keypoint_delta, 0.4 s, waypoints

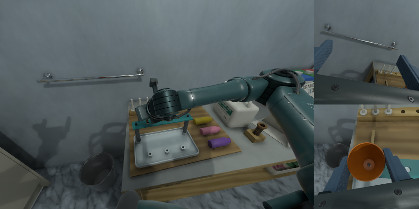R -45 304 358, -33 69 65, 89 -1 46, 55. L -368 -11 135, -10 17 98, 99 -7 11, 110. Base. Head -12 36. Camera 514, 0 59 81, 100 0 0

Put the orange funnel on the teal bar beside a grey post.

R501502503504500502496500498 L500500500 B500500500
